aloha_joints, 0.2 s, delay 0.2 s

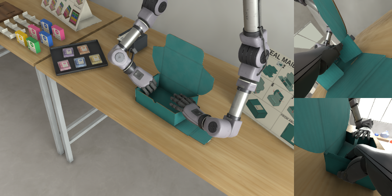R joints -17 4 76 -138 90 83, 136 -100 852, -44 2 -90, -6 100 5, 5, tips 16 37 125, 21 57 125, 5 57 125, -12 56 122, -32 67 109. L joints -13 12 48 -98 86 25, 160 134 826, 1 -56 -83, 22 81 -54, 29, tips 53 -104 74, 30 -144 96, 5 -154 102, -20 -145 98, -44 -120 88. Torso joints 679. Base. Camera 1031 789 1915, -52 -53 -67, -72 70 0
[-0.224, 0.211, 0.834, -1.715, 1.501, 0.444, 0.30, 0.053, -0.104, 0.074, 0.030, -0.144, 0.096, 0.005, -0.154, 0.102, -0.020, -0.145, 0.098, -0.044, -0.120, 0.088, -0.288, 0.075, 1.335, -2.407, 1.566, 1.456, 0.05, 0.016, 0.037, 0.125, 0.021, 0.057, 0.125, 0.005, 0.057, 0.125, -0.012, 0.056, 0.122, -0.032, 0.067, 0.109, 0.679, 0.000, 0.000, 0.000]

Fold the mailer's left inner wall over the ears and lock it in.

[-0.224, 0.211, 0.835, -1.714, 1.498, 0.441, 0.31, 0.056, -0.104, 0.074, 0.030, -0.144, 0.097, 0.005, -0.153, 0.101, -0.020, -0.145, 0.098, -0.044, -0.122, 0.085, -0.248, 0.075, 1.261, -2.394, 1.595, 1.480, 0.00, 0.017, 0.049, 0.121, 0.020, 0.052, 0.123, 0.005, 0.054, 0.124, -0.012, 0.055, 0.121, -0.032, 0.066, 0.109, 0.680, 0.000, 0.000, 0.000]
